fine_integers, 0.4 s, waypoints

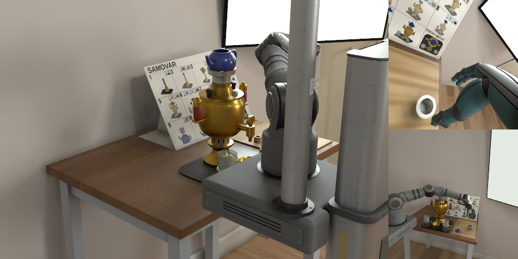R 417 -526 158, -1 0 -100, 82 -57 -1, 71, tips 13 -3 104, 17 81 106, 3 81 105. Base. Camera -633 1056 730, 65 -68 -35, -73 -69 -1
41665,-52579,15787,-27748,-14595,144,7066,1283,-253,10421,1746,8071,10554,320,8074,10503,0,0,0

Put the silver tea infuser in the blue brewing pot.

41642,-53691,4987,-29246,-11417,70,7085,1289,-273,10465,1744,8035,10625,366,8079,10507,5,-9,2
